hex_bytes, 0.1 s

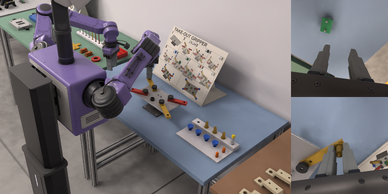R 33 987 1668, 0 100 0, 8 0 100, 17. L -169 967 1727, 1 100 0, -41 0 -91, 40. Base. Camera 1938, 1 56 83, 100 -1 0

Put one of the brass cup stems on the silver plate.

800800800800800800983800800800800800800924800800800
